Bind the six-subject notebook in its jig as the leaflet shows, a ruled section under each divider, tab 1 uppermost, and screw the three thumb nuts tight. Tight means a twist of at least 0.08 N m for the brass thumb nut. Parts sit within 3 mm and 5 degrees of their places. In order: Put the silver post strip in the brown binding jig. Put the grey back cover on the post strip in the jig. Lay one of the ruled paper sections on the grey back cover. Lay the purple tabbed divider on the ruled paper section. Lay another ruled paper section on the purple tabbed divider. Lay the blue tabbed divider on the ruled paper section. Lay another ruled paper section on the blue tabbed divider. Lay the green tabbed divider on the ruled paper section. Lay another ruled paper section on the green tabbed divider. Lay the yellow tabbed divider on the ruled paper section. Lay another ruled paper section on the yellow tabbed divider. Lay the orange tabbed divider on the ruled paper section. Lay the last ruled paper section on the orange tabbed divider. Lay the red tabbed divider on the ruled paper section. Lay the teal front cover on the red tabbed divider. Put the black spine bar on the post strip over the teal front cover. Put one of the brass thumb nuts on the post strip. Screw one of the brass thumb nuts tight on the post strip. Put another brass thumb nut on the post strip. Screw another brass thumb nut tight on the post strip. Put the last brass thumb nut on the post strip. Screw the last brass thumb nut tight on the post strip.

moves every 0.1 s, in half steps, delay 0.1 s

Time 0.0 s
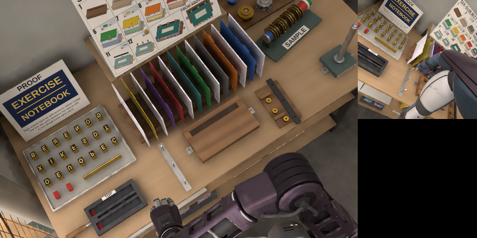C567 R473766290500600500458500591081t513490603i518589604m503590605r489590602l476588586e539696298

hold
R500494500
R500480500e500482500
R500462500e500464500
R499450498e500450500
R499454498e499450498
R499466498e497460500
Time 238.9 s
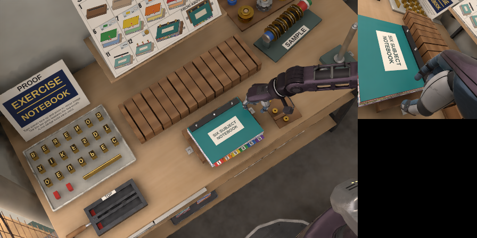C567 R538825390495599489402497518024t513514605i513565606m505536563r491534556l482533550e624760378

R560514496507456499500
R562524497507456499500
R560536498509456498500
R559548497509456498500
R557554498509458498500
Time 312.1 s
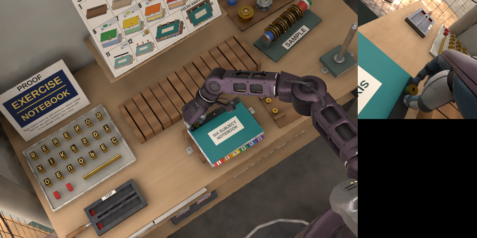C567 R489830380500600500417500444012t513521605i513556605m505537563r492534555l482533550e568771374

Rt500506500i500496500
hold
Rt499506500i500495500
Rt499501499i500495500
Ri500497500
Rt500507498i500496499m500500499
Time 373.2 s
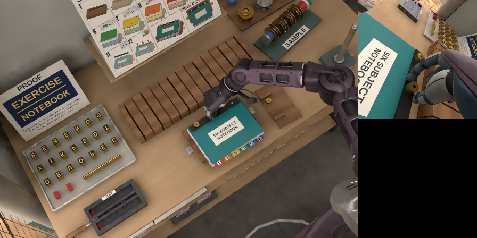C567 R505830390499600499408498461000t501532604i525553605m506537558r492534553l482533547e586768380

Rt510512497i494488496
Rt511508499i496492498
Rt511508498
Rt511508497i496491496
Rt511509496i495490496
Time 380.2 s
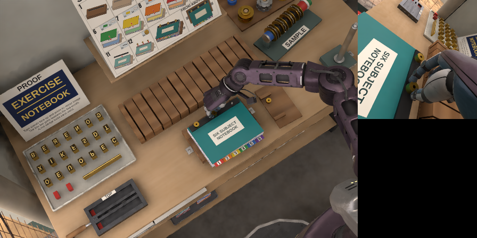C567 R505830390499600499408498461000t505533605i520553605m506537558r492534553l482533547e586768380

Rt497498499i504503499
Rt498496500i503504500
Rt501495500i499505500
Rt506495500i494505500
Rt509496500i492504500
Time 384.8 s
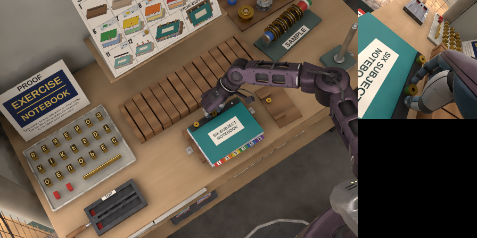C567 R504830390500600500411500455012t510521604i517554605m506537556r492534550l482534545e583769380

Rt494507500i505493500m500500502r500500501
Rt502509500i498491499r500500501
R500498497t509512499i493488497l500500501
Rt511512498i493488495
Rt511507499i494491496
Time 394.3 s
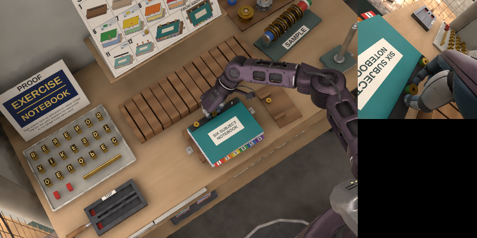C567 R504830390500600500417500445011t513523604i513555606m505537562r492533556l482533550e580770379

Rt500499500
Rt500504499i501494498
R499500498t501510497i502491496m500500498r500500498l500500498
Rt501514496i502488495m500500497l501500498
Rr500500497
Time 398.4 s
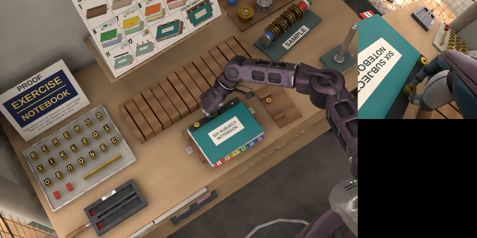C567 R503830390500600499417499444002t508528603i515549605m505538558r492533553l482534548e580770379

Rt502496500i501504500
Rt494499500i507501500
Rt489503500i511497500
Rt488506500i511494500
Rt494507500i506493500
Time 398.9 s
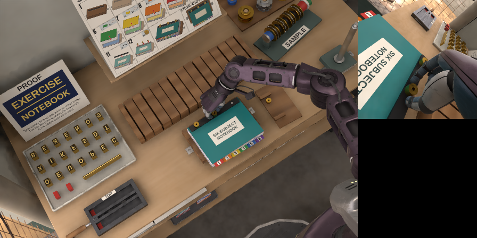C567 R504830390500600500417500445012t510522604i517554605m505538558r492533553l482534548e580770379

Rt502509499i499491498
Rt509512498i494488496
Rt510512498i493487496
Rt510507499i494491497
Rt510507499
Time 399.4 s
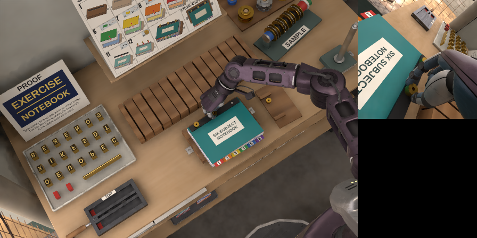C567 R504830390500600500417500445000t504530604i524545605m505538558r492533553l482534548e580770379

hold
Rt511508498
Rt511509497i496491495
hold
Ri496490495
Rt512510497
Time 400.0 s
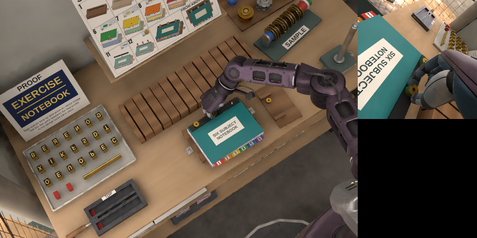C567 R504830389500600499417500444001t504529603i519547605m505538558r492533553l482534548e580770379

Ri497490496
Rt508507498i498493497
Rt505499500i499501499
Rt504493501i501506500
Ri500506500
Rt504495500i498504500
Rt504497500i496502500
Rt505498500i496501500
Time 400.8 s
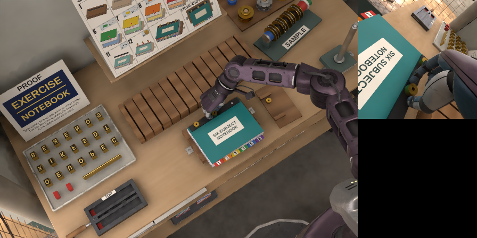C567 R504830390500600500417500445011t508522604i518554605m505538558r492533553l482534548e580770379

Rt499500500i501500500
Rt500501500i499501500m500499502r500500501
Rt501501500i497502500m500499504r500500502l500499502
hold
R500490497t502492500i498510500l500500501
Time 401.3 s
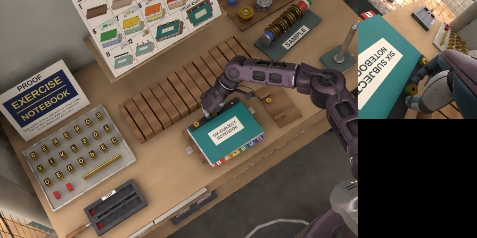C567 R504830390500600500417500445012t511522604i514556605m505537561r492533555l482533549e580770379

R504472499l500500501
R522462505i500507500
R556472519502504499500
R588486530502506499500e585484514
R604496538500508500500e597486510
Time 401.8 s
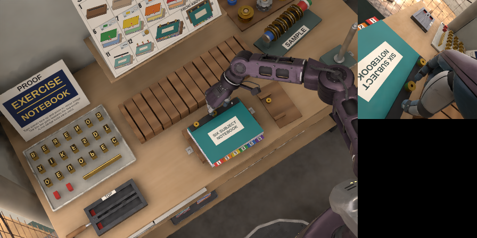C567 R510825392500600500416500446024t512514604i513565605m505537562r492533555l482533550e585767380

R607500538500508500500e595490504
R605504536500508500500e587494500
R604510535500508500500
R597524533500506500500
R586542528499506498500
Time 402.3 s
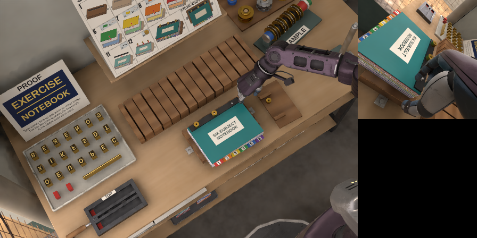C567 R533825400500600501413500451024t512514604i513565605m505537562r492533555l482533550e607765381

R571560525
R556564519499504498500
R542560515
R532544511
R517524505502502499500
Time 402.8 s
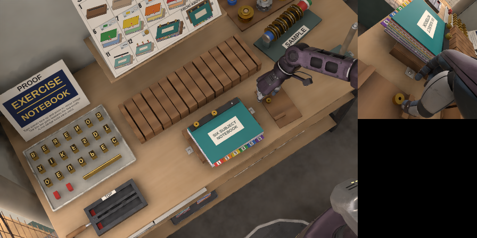C567 R550839407500600500411500454024t513514604i513565605m505537562r492533555l482533550e614771379

hold
hold
hold
R499508498t500504500i500496500
R499520498
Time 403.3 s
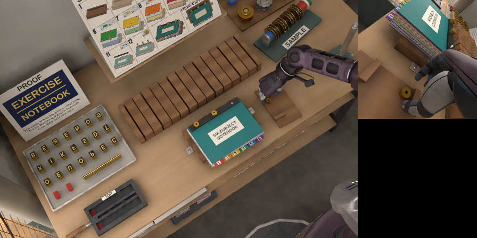C567 R551841407501600500411501455024t513514604i513565605m505537562r492533555l482533550e615772378

R499528498t500504500i500495500
R499528496501500502500t500504500i500496500
R500518497
Ri500497499l500500499
R499500498500500500500i500499500l501500500
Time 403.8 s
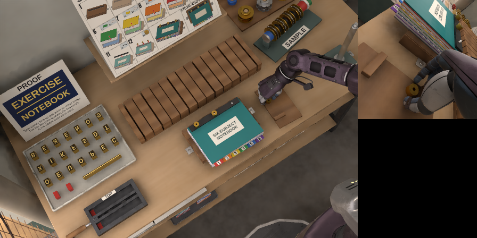C567 R551847407500600500411500455016t513519604i513559605m505537562r492533555l482533550e613775378

R499498498t500502500i500496500
Rt501506499i501493499m500500498r500501498l500500498
Rt501508498i501491498m500500497r500500497l500500498
Rt500503501i500497501m500500501r500500501l500500501
Rt499496501i499503501
Rt499500500i499500500m500500502r500500501l500500501
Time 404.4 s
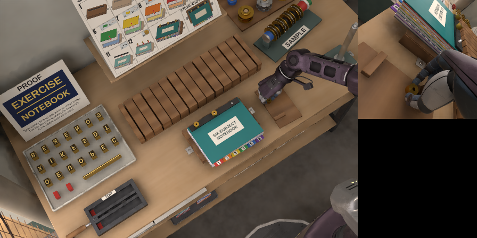C567 R551847407500600500411500455007t513525603i513552604m505537560r492533554l482533549e613775378

Rt500509498i501492497m500500498r500500498l500500498
Rt501513497i502488497
Rm500500497r500500497l501500498
Rm500500497l501500498
Ri501490497r500500498
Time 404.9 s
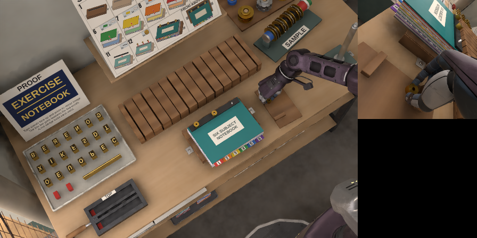C567 R551847407500600500411500455005t513526604i513551605m505537560r492533553l482533548e613775378

Rm500500497r500500498l500500498
Rt501510497r500500498l500500498
hold
R499496498m500500498r500500498l500500498
R499478498e505482503
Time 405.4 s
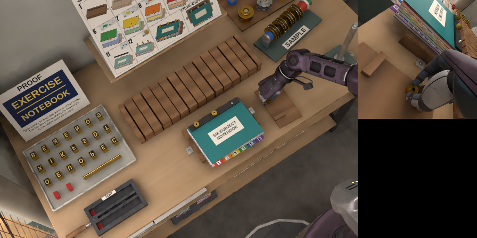C567 R551847407500600500411500455005t513526604i513550605m506537556r492533550l483533545e613775378

R499454498
R498424497m500500498r499501499l500501499
R493406495
R471404490500502500500
R444420484500504500500
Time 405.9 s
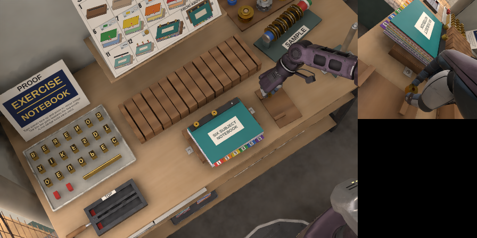C567 R550832407500600501411500455005t513526604i513550605m506537553r491534548l482534543e616769379

R414448479500506500500m500501499r500501499l500501499e457478514
R397472477500506500500
R392488473500506500500
R398492474500506500500
R417494476500506500500
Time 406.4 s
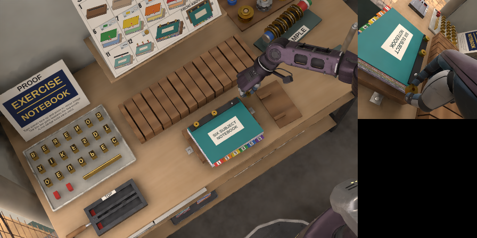C567 R532823403500600500409500458006t513526604i513550605m506538552r492535547l482535543e607764381

R440498479
R468500485r500501500
R485500491
hold
hold
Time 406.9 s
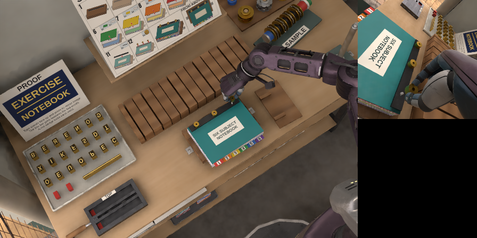C567 R519823399501600500408501461006t513526604i513550605m506538552r492536547l482535542e597765382

hold
R499510496500500503500
R499522496498500504500
R500528497497500502500
R499524498
R499518498
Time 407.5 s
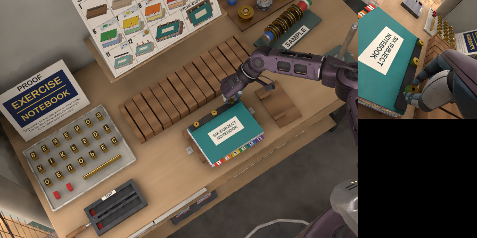C567 R519827399499600499408498461006t513526604i513550605m506538552r492536547l482535542e596767381

R498512497
hold
hold
R500500497
Re503492500
hold
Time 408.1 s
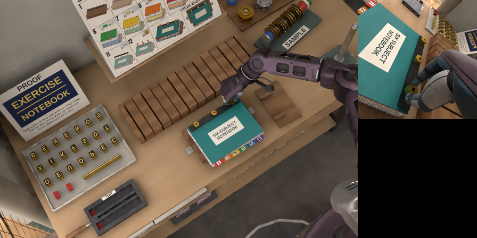C567 R519829399499600499408498461006t513525604i513550605m506538552r492536547l482535542e596769381

hold
hold
Rt501506498i501494498m500500501r500500501l500500501
Rt500496500i500504500m500500502
Rt498495500i501505500r500499502l500499502
Rt495497500i505503500m500500502r500499502
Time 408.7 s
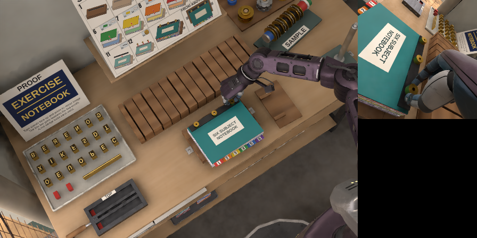C567 R519829399499600499408498461007t513525604i513551605m506538553r492536548l482535543e596768381

Rt490501500i509499500m500500502
Rt489505500i510495500r500500502l501500501
Rt493507500i507494500m500500502
Rt500508500i501492499l501500501
Rt507511499i495489497r500500501l500500501
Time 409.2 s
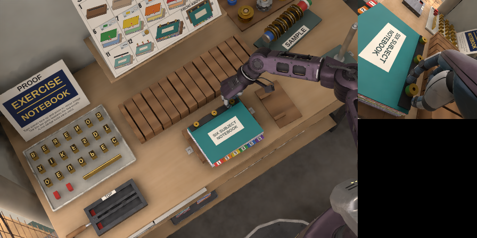C567 R519829399499600499408498461004t501527604i525549605m506538556r492535551l482534545e596768381

Rt510512498i493487496
Rt511507499i495491497
hold
Rt510508498i496491496m500500501
Rt511509497i496491495
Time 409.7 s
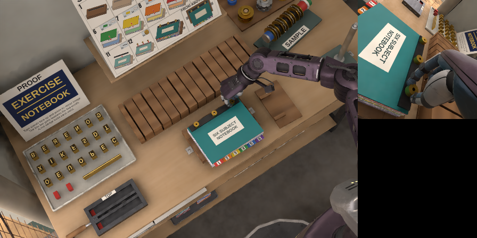C567 R519829399499600499408498461001t505529604i521546605m506538557r492535552l482534546e595768381

Ri496490495r500500501
Rt510511496i496489495l500500501
Rt510512496
Rt509513495
hold
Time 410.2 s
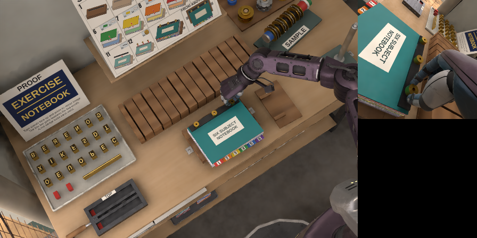C567 R519829399499600499408498461005t510526604i515549605m506538558r492535552l482534547e595768381

Rt503499500i498502500
Rt502496500i498504500
Rt502496500i499505500
Rt497497499i502503499
Rt492500500i508500500
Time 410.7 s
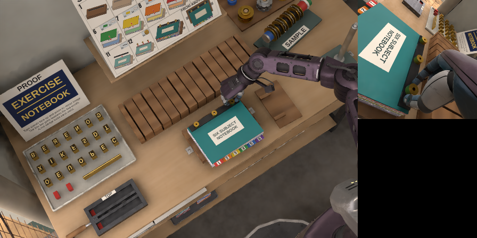C567 R519829399499600499408498461011t513522604i513554605m506538558r492535552l482534547e596768381

Rt488504500i511496500
Rt489506500i510494500
Rt496508500i504493499
Rt504510499i497490498
Rt510513498i493487496
